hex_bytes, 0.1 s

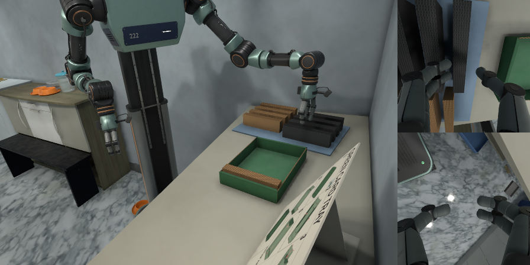R -347 440 806, 11 95 -28, 25 -30 -92, 40, tips 0 -29 130, 12 28 131, -12 28 131. L 404 435 961, -4 100 -5, -65 -6 -76, 41, tips 0 30 146, 12 -29 147, -12 -29 147. Base. Camera 547, -4 43 90, 100 9 0

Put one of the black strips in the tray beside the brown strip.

800800800800800800B0180080080080080080080080080081A6DC7F78267FE7FFACD800800800800800800800800800800800800
